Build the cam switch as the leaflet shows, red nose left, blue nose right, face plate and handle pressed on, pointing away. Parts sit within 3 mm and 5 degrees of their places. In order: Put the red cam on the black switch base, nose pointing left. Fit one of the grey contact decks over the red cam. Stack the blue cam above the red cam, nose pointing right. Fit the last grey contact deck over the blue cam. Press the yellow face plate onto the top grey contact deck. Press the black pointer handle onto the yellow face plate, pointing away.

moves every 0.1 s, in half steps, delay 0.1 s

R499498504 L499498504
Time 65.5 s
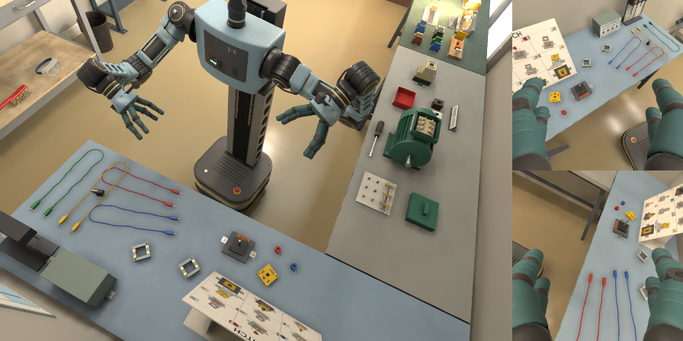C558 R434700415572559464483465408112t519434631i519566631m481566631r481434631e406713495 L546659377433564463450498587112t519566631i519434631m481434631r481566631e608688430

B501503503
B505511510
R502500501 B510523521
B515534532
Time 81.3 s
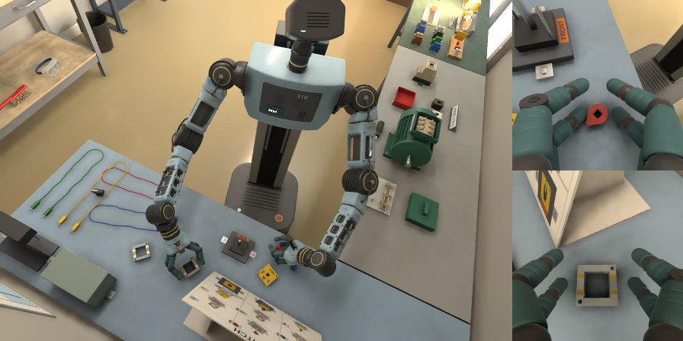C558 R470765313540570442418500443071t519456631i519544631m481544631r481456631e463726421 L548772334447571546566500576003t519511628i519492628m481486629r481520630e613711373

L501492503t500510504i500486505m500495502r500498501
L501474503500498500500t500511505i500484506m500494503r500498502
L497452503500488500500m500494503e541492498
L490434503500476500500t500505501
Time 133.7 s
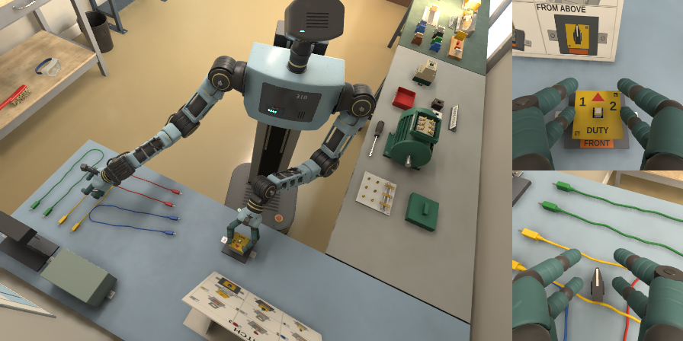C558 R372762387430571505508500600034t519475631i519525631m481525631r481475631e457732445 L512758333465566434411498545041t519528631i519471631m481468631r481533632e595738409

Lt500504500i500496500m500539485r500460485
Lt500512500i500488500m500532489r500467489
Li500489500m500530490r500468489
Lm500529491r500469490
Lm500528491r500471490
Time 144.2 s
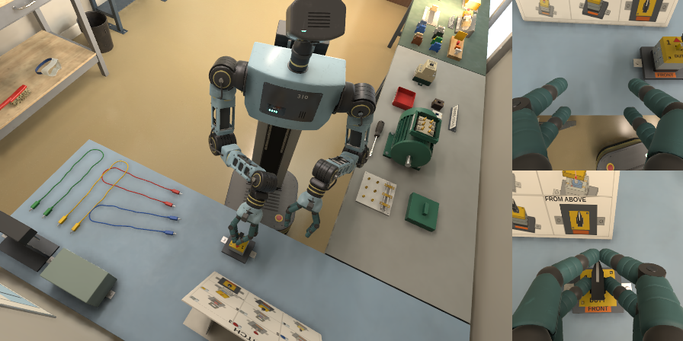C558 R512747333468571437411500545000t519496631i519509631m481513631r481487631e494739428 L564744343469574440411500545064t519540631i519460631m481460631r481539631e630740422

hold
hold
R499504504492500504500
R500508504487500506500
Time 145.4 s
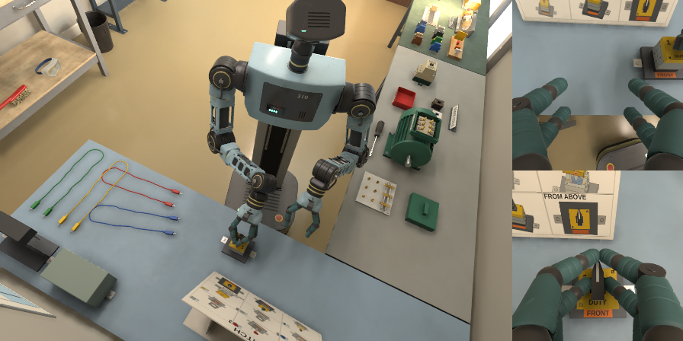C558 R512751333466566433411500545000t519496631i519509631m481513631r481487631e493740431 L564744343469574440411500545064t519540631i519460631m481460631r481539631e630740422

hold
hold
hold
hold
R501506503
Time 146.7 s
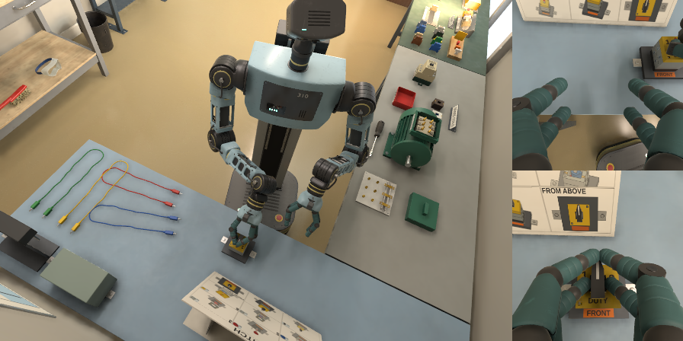C558 R512755333466565432411500545000t519496631i519509631m481516631r481484631e493740433 L564744344469574440411500545064t519540631i519460631m481460631r481539631e630740422

Rt500506497i500491496m500486496r500513496
Rt500507497i500489495m500485495r500515495
Rt500508496i500488494m500484494r500516494
R496512499t500509496i500487494m500482494r500517494
R496508499t500510495i500485493m500481493r500518493
R496502499t500511495i500484492m500480492r500519492
R496492499t500512494i500482491m500479491r500520491e494498493
R498488499i500481491m500478491r500521491
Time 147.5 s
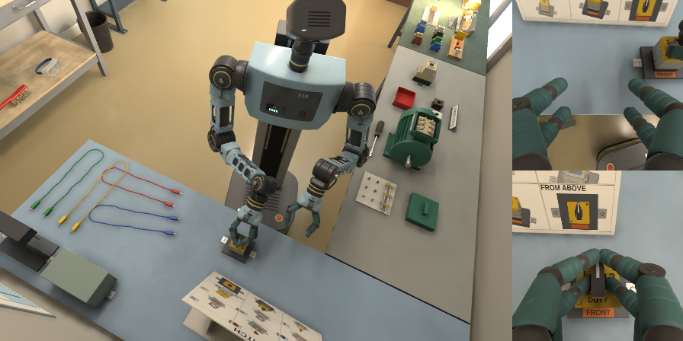C558 R513755333466566433411500545000t519497630i519508630m481516631r481485631e493740433 L564744344469574440411500545064t519540631i519460631m481460631r481539631e630740422

Rt500513494i500480490m500477490r500523490
Rt500514493i500479489m500475489r500524489
Ri500478488m500474488r500525488
Rt500515492i500477487m500473487r500526487
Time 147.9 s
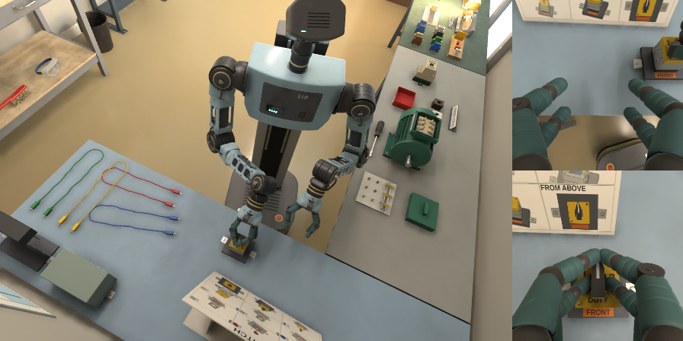C558 R512755333466566433411500545000t519497630i519508631m481515631r481485631e492740432 L564744343469574440411500545064t519540631i519460631m481460631r481539631e630741422

Rt500516491i500476486m500472486r500527486
hold
Rt500508495i500484491m500479490r500520491
Rt500492499i500501498m500494497r500505497
Rt500481501i500514501m500505500r500494500
Rt500481501i500516501m500507500r500493500
Rt500487501m500507499r500493500
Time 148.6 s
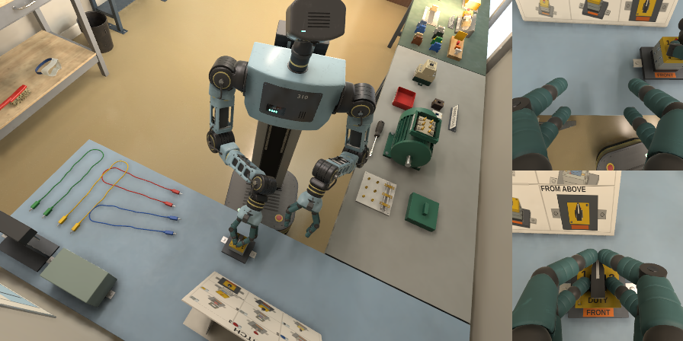C558 R512754333466566432411500545012t519485631i519513630m481518631r481482631e492740432 L564744343469574440411500545064t519540631i519460631m481460631r481539631e630740422

Rt500495500m500504499r500496500
Rt500499500i500502500m500501500r500499500
R497496501t500494500i500507500m500506500r500494500
R499478502t500485500i500515500m500515500r500484500
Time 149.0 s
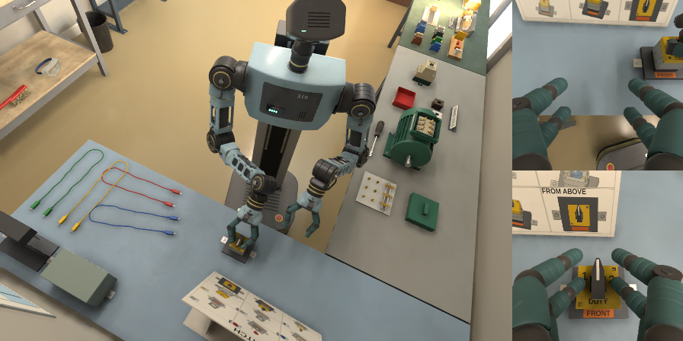C558 R512754333466566432411500545030t519477631i519523631m481523631r481477631e492740432 L564744343469574440411500545064t519540631i519460631m481460631r481539631e630740422

R499456504r500485500
R497428507503490499500i500510500m500510500
R494410515505478498500e484492481
R488400532507466498500
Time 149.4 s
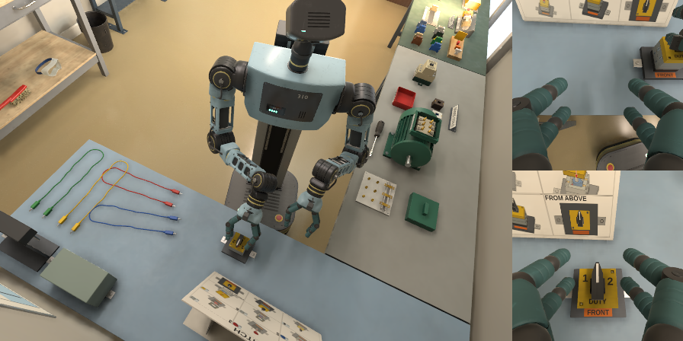C558 R512747333468566432410500543058t519462631i519537631m481537631r481463631e492740430 L564744343469574440411500545064t519540631i519460631m481460631r481539631e630740422

R479400550510460497500
R474414569511458498500
R470430581511458498500
R469452582511460500500
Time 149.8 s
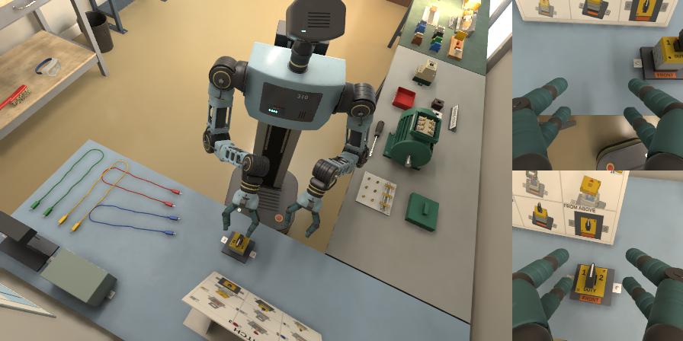C558 R510732341484570431403500523059t519462631i519538631m481537631r481462631e486739431 L564744343469574440411500545064t519540631i519460631m481460631r481539631e630740422

R471470577509466499500e454504536
R476492564508474501500
R481506551506482500500
R488510532
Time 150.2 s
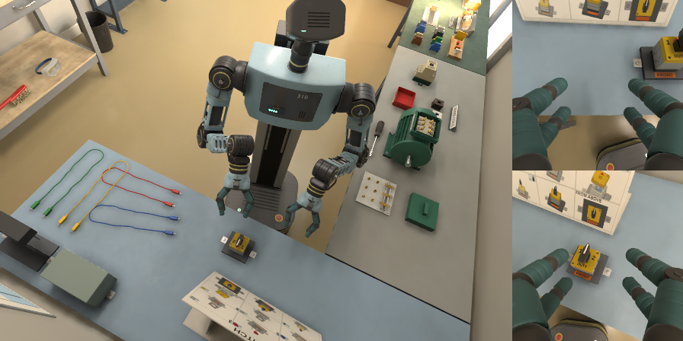C558 R506728352497573432400500505060t519462631i519538631m481537631r481462631e479740438 L564744343469574440411500545064t519540631i519460631m481460631r481539631e630741422

hold
hold
hold
R501500503
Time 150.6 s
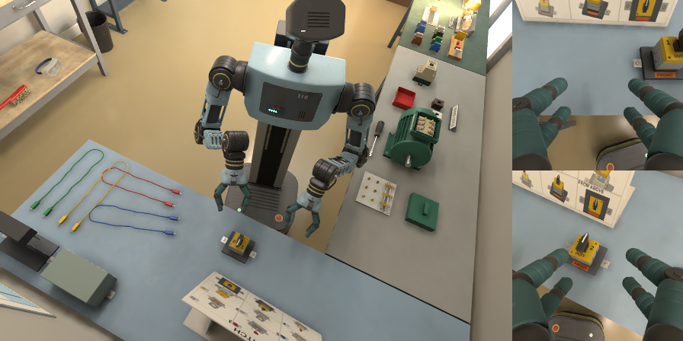C558 R505729355499574433400500502060t519462631i519538631m481537631r481462631e478740440 L564744343469574440411500545064t519540631i519460631m481460631r481539631e630741422

hold
hold
hold
R501500503
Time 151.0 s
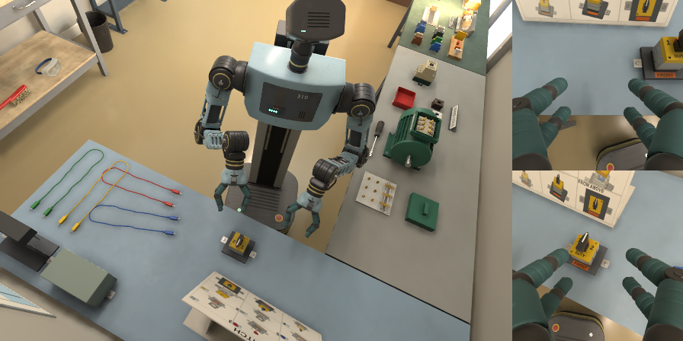C558 R505729355499574433400500502060t519462631i519538631m481537631r481462631e478740440 L564744343469574440411500545064t519540631i519460631m481460631r481539631e630741422

hold
hold
hold
hold
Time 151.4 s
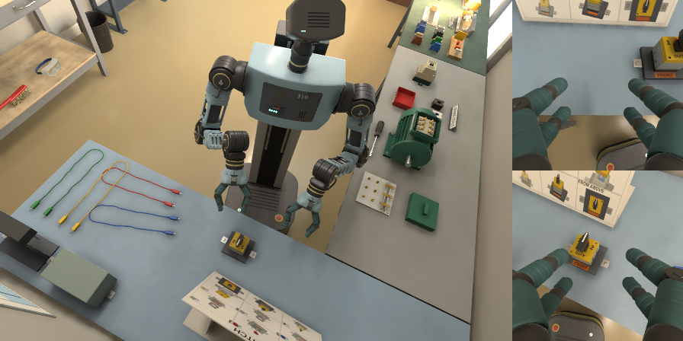C558 R505729355499574433400500502060t519462631i519538631m481537631r481462631e478741440 L564744343469574440411500545064t519540631i519460631m481460631r481539631e630741422

done
